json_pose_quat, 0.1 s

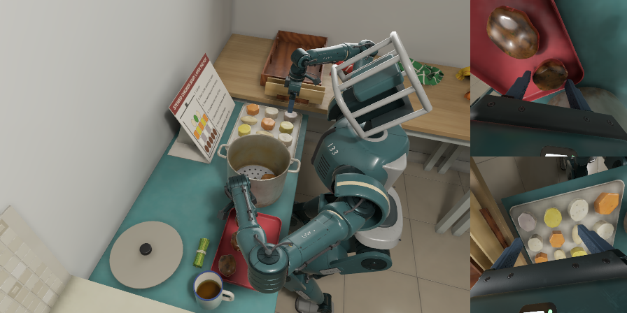R 278 -364 160, 0 0 -100, 0 100 0, 110. L 346 185 36, -13 -12 -98, 70 -71 0, 68. Base. Camera 252 782 985, 16 -67 -73, -97 -26 3
{"right": {"position": [0.278, -0.364, 0.160], "rotation": [0.000, 0.000, 1.000, 0.000], "gripper": 0.110}, "left": {"position": [0.346, 0.185, 0.036], "rotation": [0.032, 0.922, 0.378, -0.083], "gripper": 0.068}, "base": [0.000, 0.000, 0.000]}

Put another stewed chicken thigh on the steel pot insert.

{"left": {"position": [0.346, 0.184, 0.036], "gripper": 0.066}}
